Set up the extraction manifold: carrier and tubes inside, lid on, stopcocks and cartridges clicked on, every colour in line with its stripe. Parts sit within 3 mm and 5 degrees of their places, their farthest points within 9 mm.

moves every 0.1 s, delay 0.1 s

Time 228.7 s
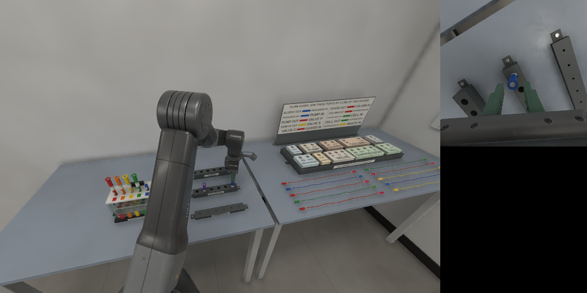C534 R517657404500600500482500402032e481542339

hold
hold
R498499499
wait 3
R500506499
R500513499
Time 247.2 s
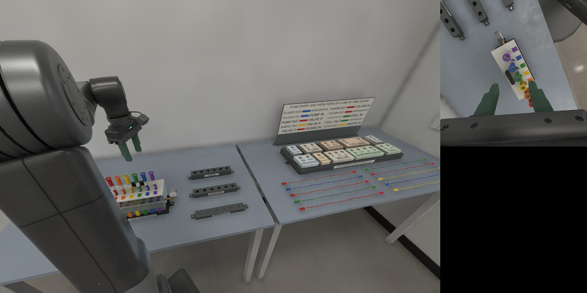C534 R421596373501600500482500402059e453518289

hold
R500500500
hold
hold
hold
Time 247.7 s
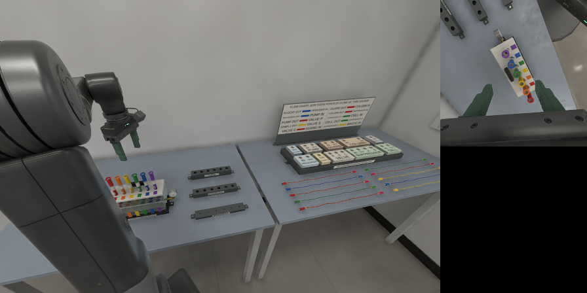C534 R420594373500600500482500402070e452518288

hold
hold
R501500499
hold
hold
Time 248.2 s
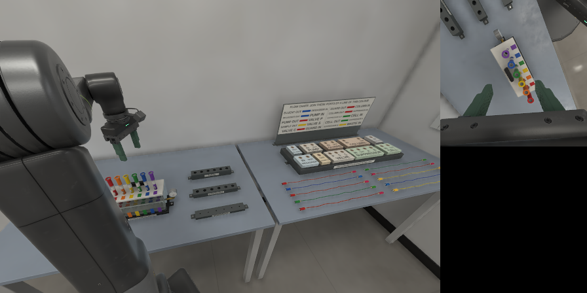C534 R420594373500600500482500402070e452518289

hold
hold
hold
hold
hold
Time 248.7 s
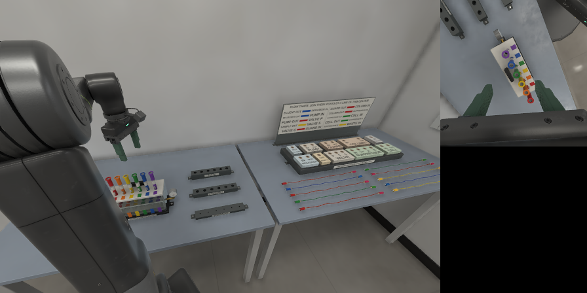C534 R420594373500600500482500402070e452518288

done
